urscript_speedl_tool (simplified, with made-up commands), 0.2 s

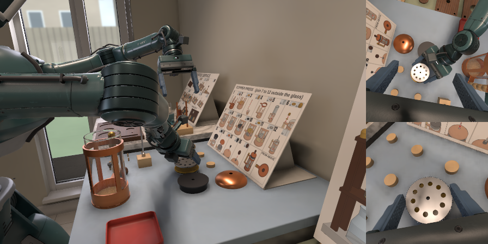R -9 319 754, 33 70 63, 89 0 -46, 80. L -12 85 761, 15 86 -49, -96 0 -29, 98. Base. Camera 367, -1 24 97, 100 6 0

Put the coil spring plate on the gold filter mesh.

right: speedl(in_tool([-0.009, -0.008, 0.025, 0.00, 0.00, 0.00]), a=5)
right: rq_move(79)
left: speedl(in_tool([0.000, 0.000, 0.000, 0.00, 0.00, 0.00]), a=5)
left: rq_move(28)
set_base([0.000, 0.000, 0.00])
